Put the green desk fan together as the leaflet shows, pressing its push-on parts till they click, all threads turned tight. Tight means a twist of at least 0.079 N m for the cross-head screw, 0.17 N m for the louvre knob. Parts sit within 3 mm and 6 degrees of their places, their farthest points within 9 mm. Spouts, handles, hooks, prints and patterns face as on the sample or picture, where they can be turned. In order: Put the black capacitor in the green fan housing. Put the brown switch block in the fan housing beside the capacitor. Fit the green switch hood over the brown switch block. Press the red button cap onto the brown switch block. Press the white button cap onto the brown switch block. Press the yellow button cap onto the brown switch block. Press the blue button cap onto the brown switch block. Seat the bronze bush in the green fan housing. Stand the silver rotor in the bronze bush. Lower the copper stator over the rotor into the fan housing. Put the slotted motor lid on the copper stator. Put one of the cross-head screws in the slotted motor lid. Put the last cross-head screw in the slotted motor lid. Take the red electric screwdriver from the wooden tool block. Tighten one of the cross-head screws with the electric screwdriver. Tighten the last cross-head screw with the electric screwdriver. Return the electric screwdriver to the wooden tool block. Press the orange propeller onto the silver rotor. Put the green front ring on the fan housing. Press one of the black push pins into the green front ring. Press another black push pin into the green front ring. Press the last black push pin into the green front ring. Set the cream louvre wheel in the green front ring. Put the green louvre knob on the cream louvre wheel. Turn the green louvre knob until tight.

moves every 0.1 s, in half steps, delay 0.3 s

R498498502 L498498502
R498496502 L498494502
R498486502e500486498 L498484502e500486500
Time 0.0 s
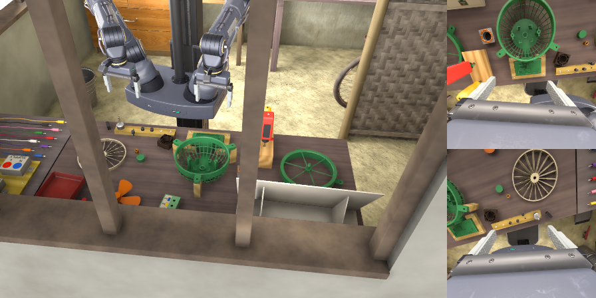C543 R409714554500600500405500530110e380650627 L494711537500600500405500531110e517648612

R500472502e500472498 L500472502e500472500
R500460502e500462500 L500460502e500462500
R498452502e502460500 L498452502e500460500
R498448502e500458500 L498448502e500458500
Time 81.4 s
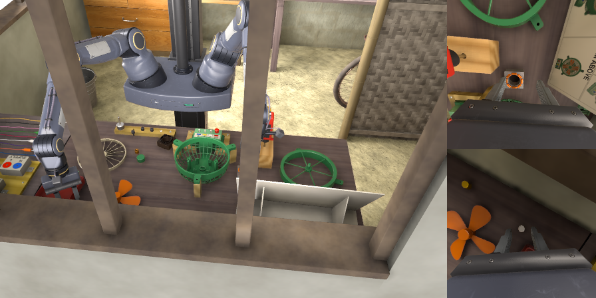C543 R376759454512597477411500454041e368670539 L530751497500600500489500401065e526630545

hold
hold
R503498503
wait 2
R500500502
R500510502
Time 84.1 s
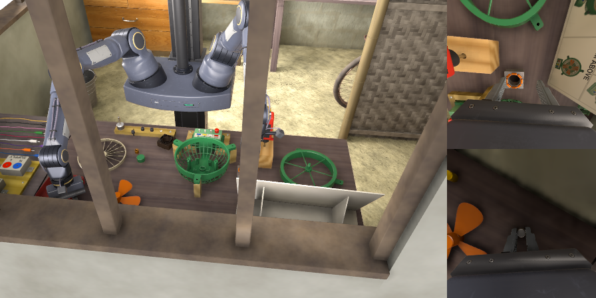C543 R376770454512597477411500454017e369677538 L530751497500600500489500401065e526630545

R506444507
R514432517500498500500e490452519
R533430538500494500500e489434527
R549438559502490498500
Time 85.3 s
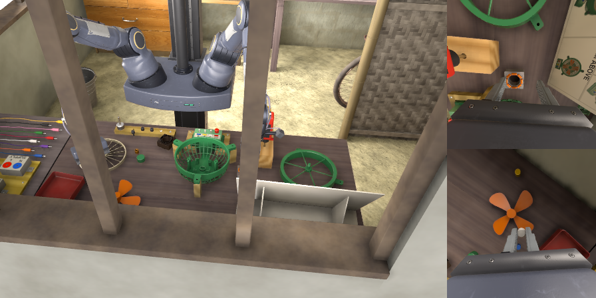C543 R399746479515597478418500443017e369644552 L530751497500600500489500401065e526630544

R573496583500486500500
R575498582502488500500
R575498584502488500500
R575498584500486500500
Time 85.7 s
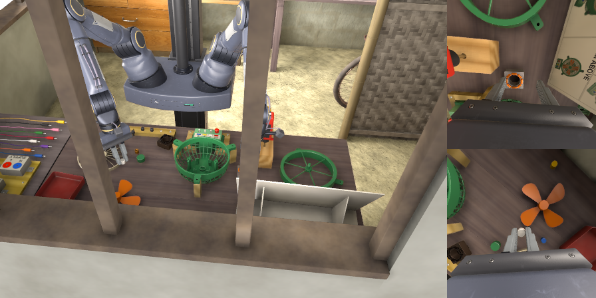C543 R415746497517596480424499435017e375635556 L530751497500600500489500401065e526630544

R573498583500486500500
R576498586500486500500e557476510
R573498583500488500500e562478511
R575498584502488498500e573478517
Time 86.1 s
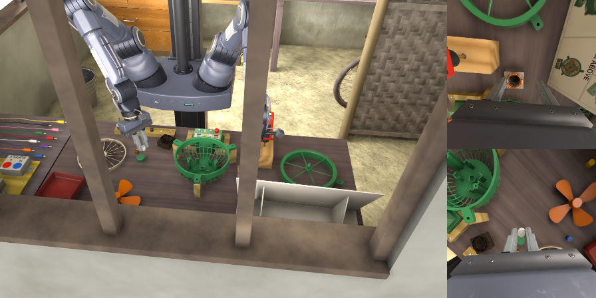C543 R431746514518597482430500428017e386627559 L530751497500600500489500401065e526630544

R575498582502488500500e578480522
R573498585500486500500e583482525
R570498579500488500500
R562498569500490500500
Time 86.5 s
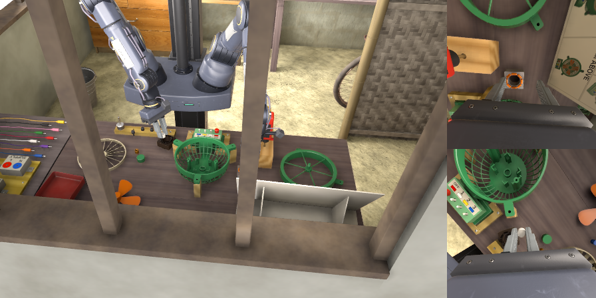C543 R448745532520597484438500422017e401622563 L530752497500600500489500401065e526630544

R544498552500492500500
R525498531500494498500
R512500516
hold
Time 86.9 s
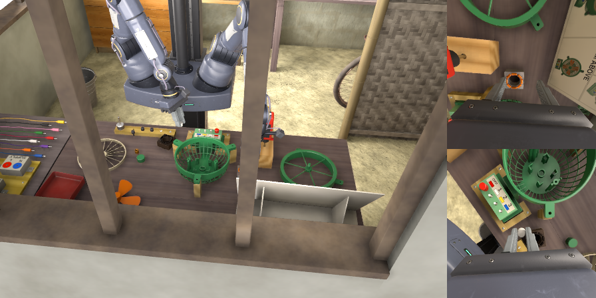C543 R463745549521597486445500417017e419618570 L530751497500600500489500401065e526630544

hold
hold
hold
hold
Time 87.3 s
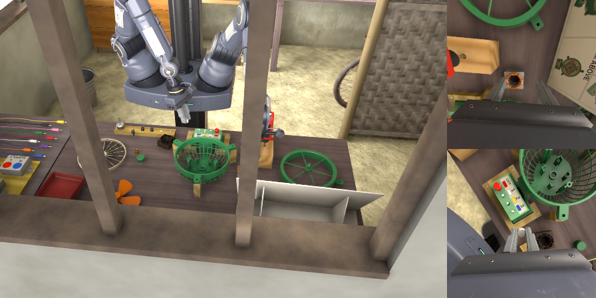C543 R467745553522596486447500415017e423617572 L530752497500600500489500401065e526630544

R496498501
hold
R497500503
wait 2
B500501500
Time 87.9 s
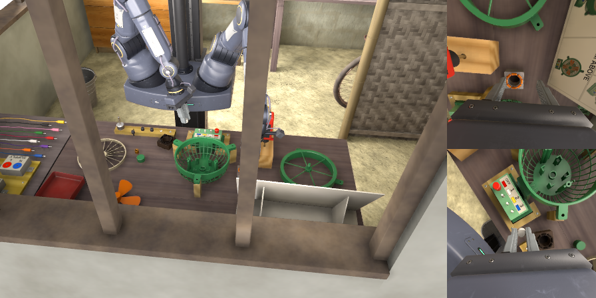C543 R466745553522596486447500415017e422617572 L530752497500600500489500401065e526630544

B500509500
B501524500
B501539500
R508500500500500502500 B501548500
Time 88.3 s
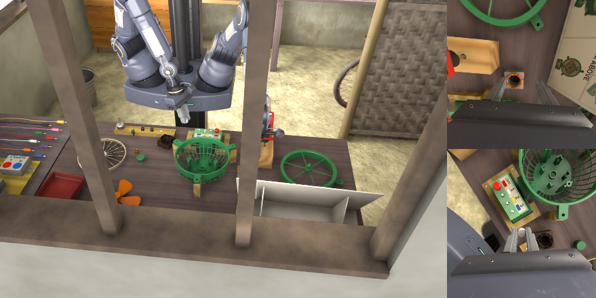C543 R467745553522596486447500415017e423617572 L530751497500600500489500401065e526630544

B501546500
B501538500
B501520500
hold
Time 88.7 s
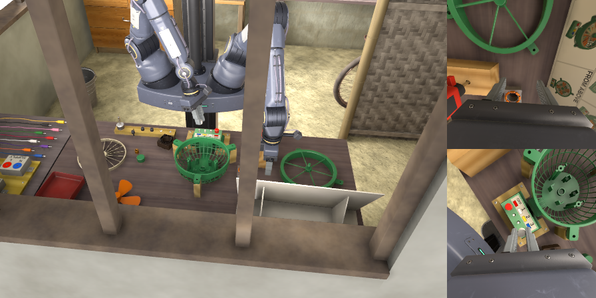C543 R484745551522597486447500415017e437617570 L547752495500600500489500401065e540630542

hold
hold
hold
hold
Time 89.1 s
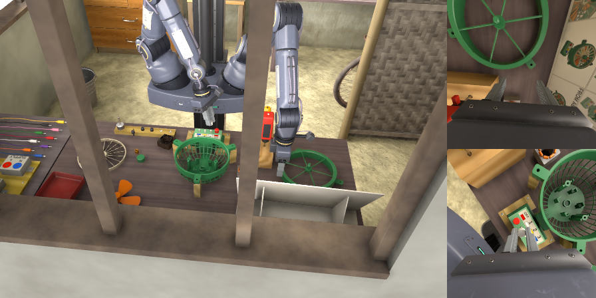C543 R491745549522597486447500415017e447617568 L554751493500600500489500401065e550630541

hold
hold
R500508502
R503518503
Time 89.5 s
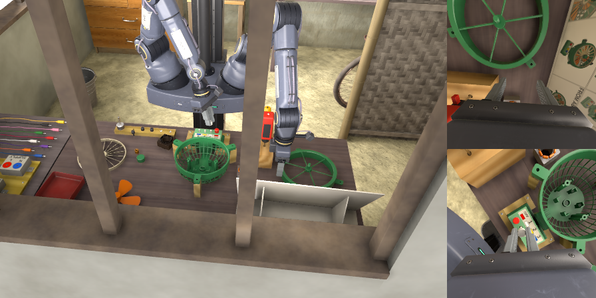C543 R491745549522597486447500415017e447617568 L555752493500600500489500401065e550630541

R503522503
R501520504
R500512502
hold
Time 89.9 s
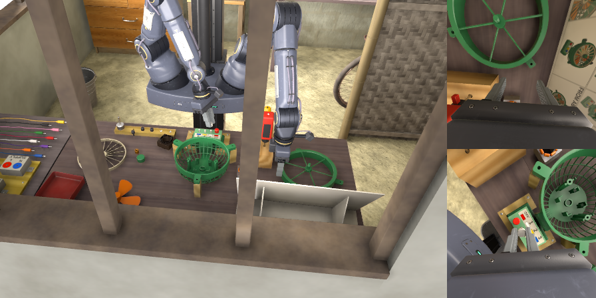C543 R492748550522597486447500415017e450618568 L554752493500600500489500401065e550630541

hold
hold
hold
hold
hold
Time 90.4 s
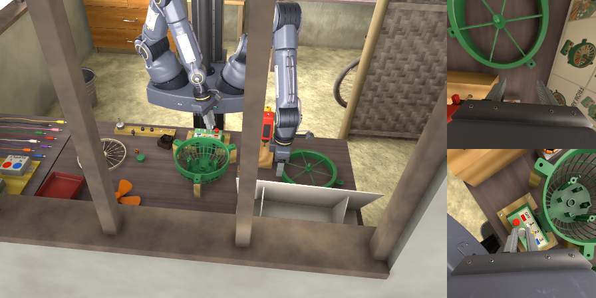C543 R492750550522597486447500415017e455620568 L554752493500600500489500401065e550630541

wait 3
R498502502
R498504502
R498506500
R498508500
R498510502
R498510502
R498510500
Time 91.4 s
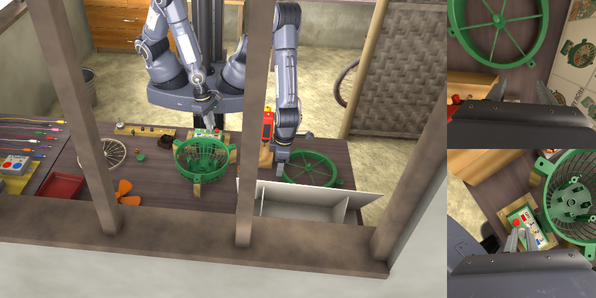C543 R492751549522597486447500415017e457620568 L554752493500600500489500401065e550630541

R498510500
R498510502
R498510502
R498510502
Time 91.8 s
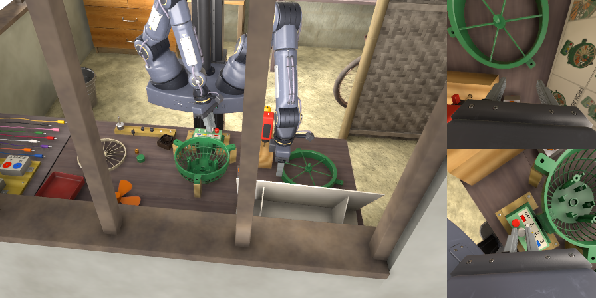C543 R492753549522597486447500415017e460622569 L554752493500600500489500401065e550630541

R498512502
R498516502
R498516500
R498500500500500500500
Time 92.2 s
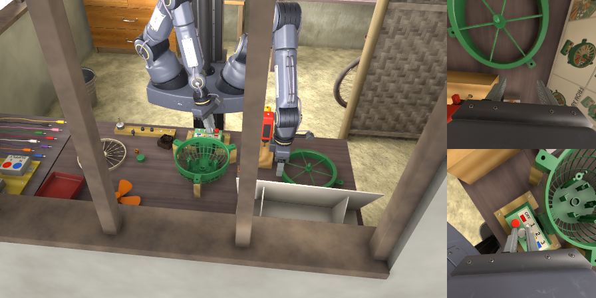C543 R492755549522596486447500415017e464623569 L554751493500600500489500401065e550630541

hold
hold
R498498502
hold
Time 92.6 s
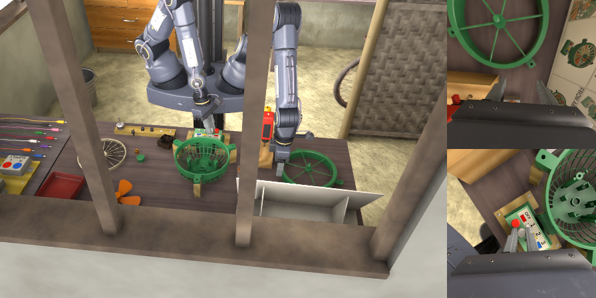C543 R492755549523596486447500415017e464623569 L554752493500600500489500401065e550631541

hold
R498498502500500500510
hold
hold
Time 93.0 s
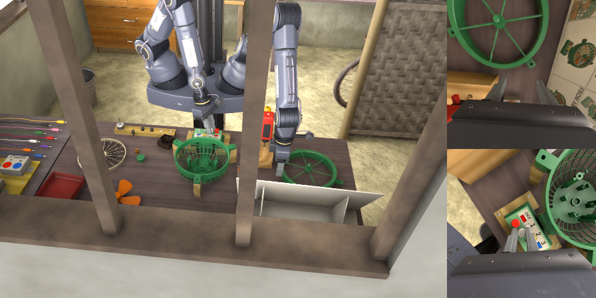C543 R492755549522596486447500415017e464623570 L554752493500600500489500401065e550630541

hold
R498496502
R496484501
R496468501
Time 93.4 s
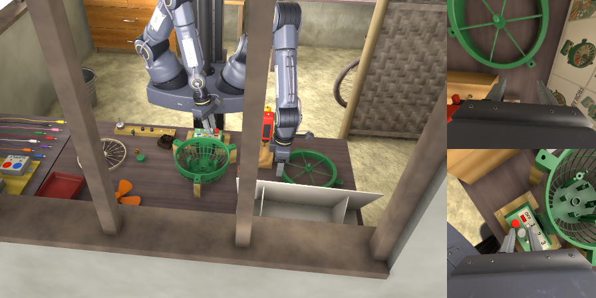C543 R492755549522596486447500415027e464623569 L554751493500600500489500401065e550630541

R492446493500502500500
R484432481500506500513
R468436454500514500500
R452452428500520500500
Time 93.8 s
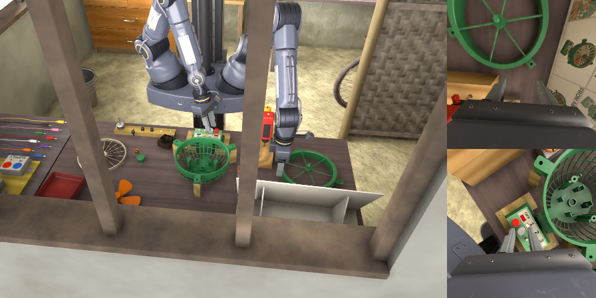C543 R492750549522596486447500415027e458620569 L554752493500600500489500401065e550630541

R441474414500524500500
R438490409500526500500
R437502407500526500500
R438508409500526500500
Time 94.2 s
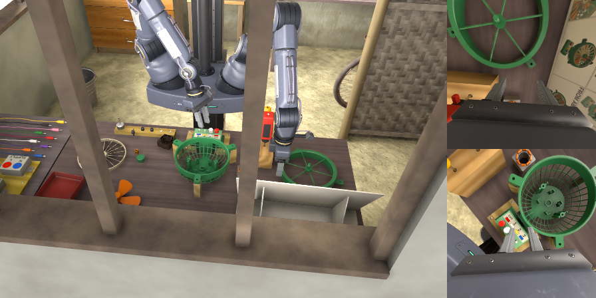C543 R484738537520596483437500422034e434617566 L554751493500600500489500401065e550630541

R437512407500528500500
R437514407498528500500
R435516407498528500500
R437514407498526500500
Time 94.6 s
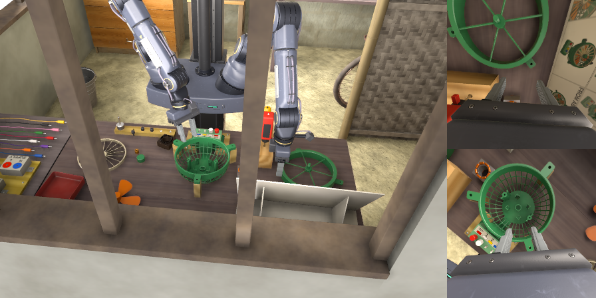C543 R470739517517597481423501436040e423621560 L554751493500600500489500401065e550630541

R437514407500526500500
R438514409500526500500
R438514409498526500500
R435514407498528500500
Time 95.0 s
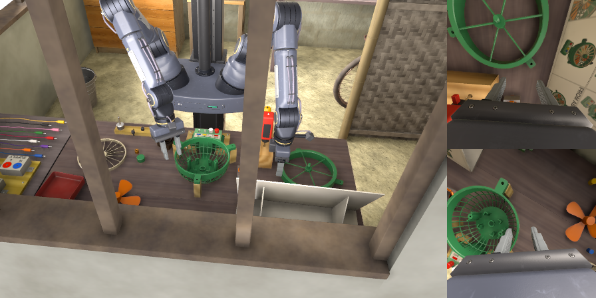C543 R457743496512597477412500453040e418628553 L554751493500600500489500401065e550630541

R438514411498526500500
R437514407498526500500
R437514407498526500500
R438516409500528500500
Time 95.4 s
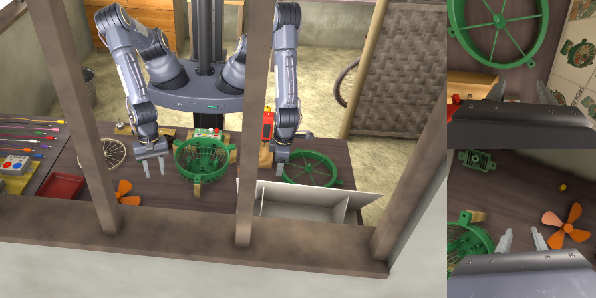C543 R443746476508597475404500472040e414637545 L554751493500600500489500401065e550630541

R438518411500526500500
R441522414498524500500
R453526432498520500500
R467528452498514500500
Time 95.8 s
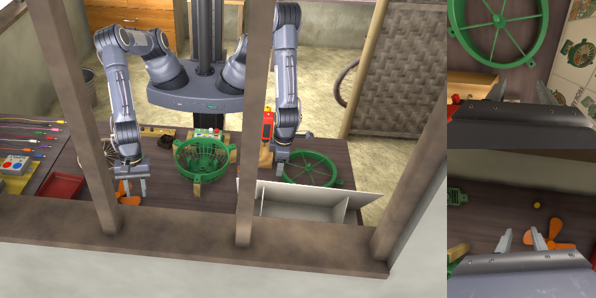C543 R430750455503597475400500491040e413650537 L554751493500600500489500401065e550630541

R482526475498508500500
R494522493
R500512500
R500504502
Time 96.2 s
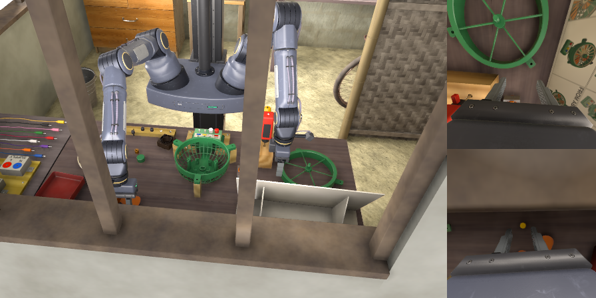C543 R420756441499597475400500504040e414667529 L554751493500600500489500401065e550630541

hold
hold
hold
hold
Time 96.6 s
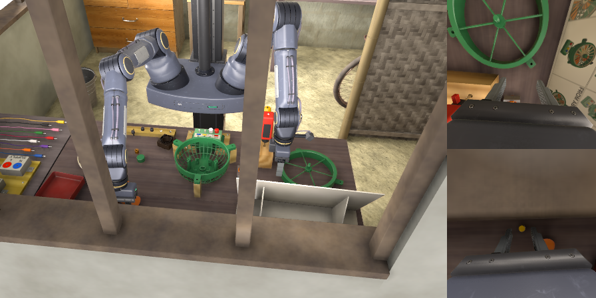C543 R420759441499597474400500505040e415670528 L554751493500600500489500401065e550630541

R500496502
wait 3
R500510502
R500524502
R498538500
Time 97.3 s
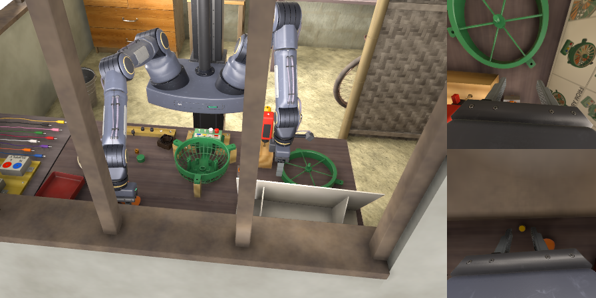C543 R420759441499597474400500505040e415670528 L554751493500600500489500401065e550630541

R498544500
R500538502
R501528504
R498514502
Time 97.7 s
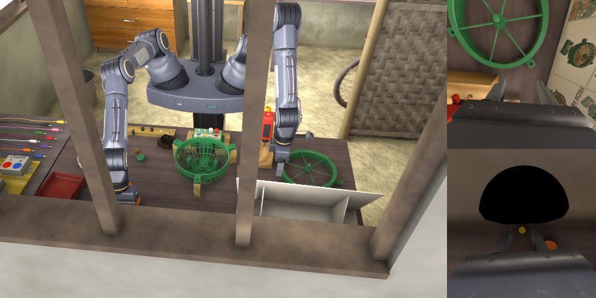C543 R420764441499597474400500505040e415674527 L554751493500600500489500401065e550630541

hold
hold
R500498502500500500468
hold
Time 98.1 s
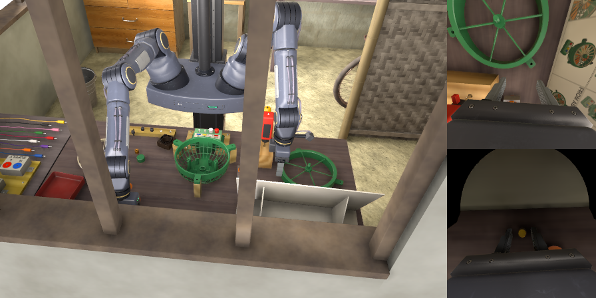C543 R420770441499597474400500505040e416678526 L554751493500600500489500401065e550630541

hold
hold
R499498504
hold
hold
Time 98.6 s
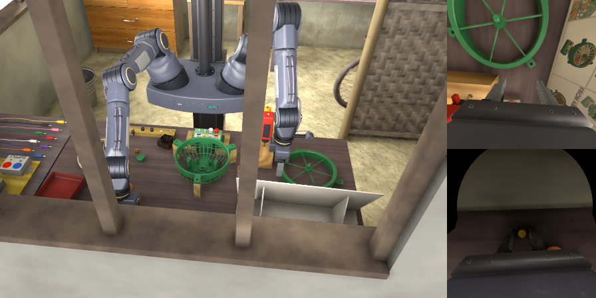C543 R420770440499597474400500505026e416679526 L554751493500600500489500401065e550630541

hold
R500490502
R501480504
R507470515500496500500
R517464531500490500500e483448516
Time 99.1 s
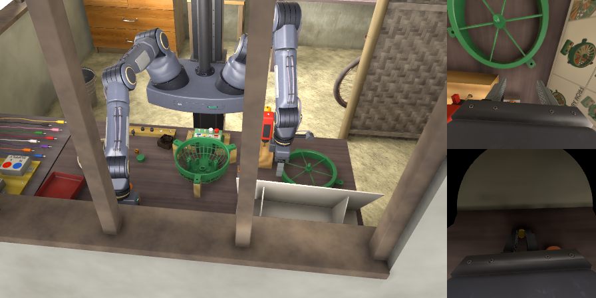C543 R420770441499597474400500505017e416678526 L554751493500600500489500401065e550630541

R532458556500484500500
R545456576500480500500
R551456587500478500500
R554460591502476500500
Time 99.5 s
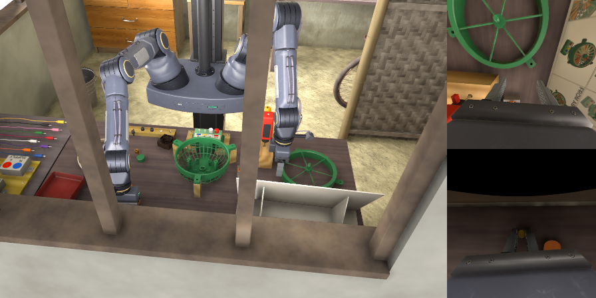C543 R423764445500597474400500500017e413666530 L554751493500600500489500401065e550630541

R554462591502474500500
R554464593502474500500
R554464593502474500500
R554466591502474500500
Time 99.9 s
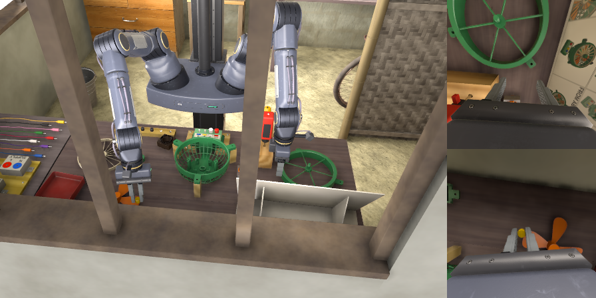C543 R432756461504596474401500486017e413651536 L554751493500600500489500401065e550630541

R552464591500476500500
R554464593500476500500
R554464593502474500500
R554464593502474500500
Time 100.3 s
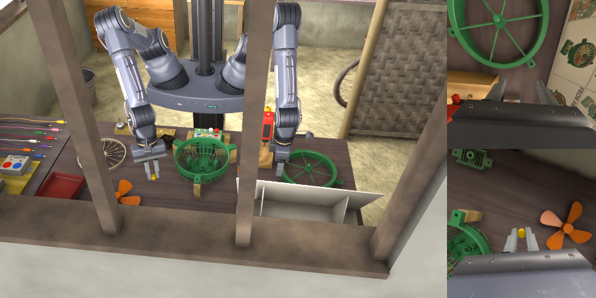C543 R444748480509597476406500467017e414637545 L554751493500600500489500401065e550630541

R552466591500476500500
R554466593500474500500
R554464593502474500500
R552466591502476500500
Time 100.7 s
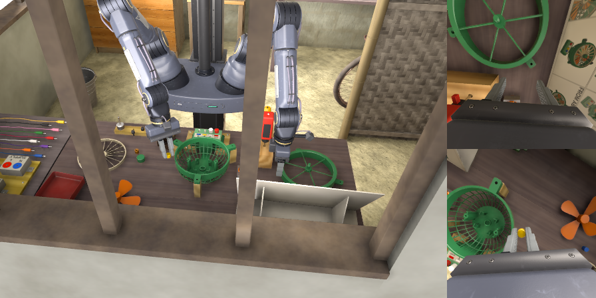C543 R457740503513597478415500448017e417623558 L554751493500600500489500401065e550630541

R552470591500476500500e502478538
R553474593500474500500e503480534
R555484597502474500500
R555502595502474500500
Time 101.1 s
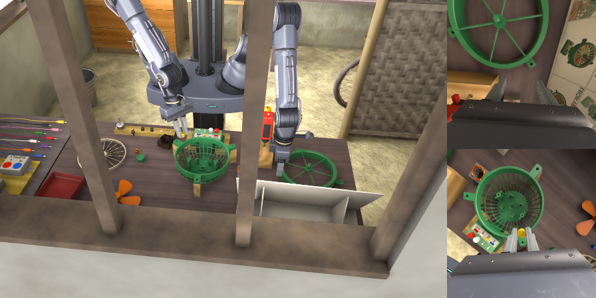C543 R468733520517597480424500434017e418618566 L554751493500600500489500401065e550630541

R548530582500478500500
R539556567500482500500
R524574544500488498500
R511580524500494498500
